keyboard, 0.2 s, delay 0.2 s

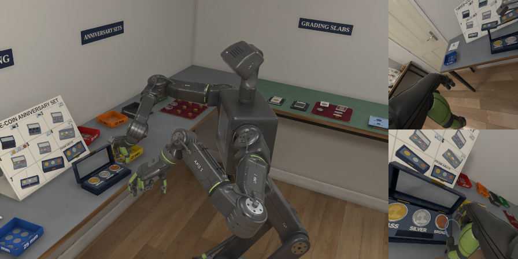R -258 879 1411, -1 100 0, -60 -1 80, 26, tips 16 19 107, 17 75 108, 7 45 63, -10 42 56, -22 42 52. L -99 742 1021, 1 100 0, 99 -1 10, 77, tips 15 -1 125, 24 -93 125, 6 -93 125, -10 -40 66, -22 -39 60. Base. Camera 944, 3 45 89, 100 -6 0

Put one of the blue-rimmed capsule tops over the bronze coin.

R> a3 f4 w2 x15 L> w1 x1
